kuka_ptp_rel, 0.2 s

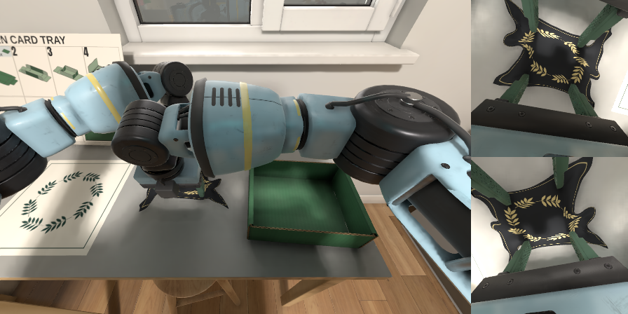R joints 131 -7 -93 85 83 -87 92, 475 123 795, 20 0 -98, 1 -100 0, 76. L joints 124 22 -85 70 101 -104 -126, 571 133 795, -31 -2 -95, -6 100 0, 79. Torso joints 252. Base. Head 0 46. Camera 238 -1 1154, 70 0 -71, 0 -100 0

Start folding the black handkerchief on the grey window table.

R: PTP_REL {A1 -0.07, A2 0.00, A3 0.14, A4 -0.09, A5 0.27, A6 -0.11, A7 -0.12}
R: GRIP(77.0)
L: PTP_REL {A1 0.33, A2 -0.59, A3 -0.01, A4 -1.17, A5 -1.29, A6 0.58, A7 -1.26}
L: GRIP(79.5)
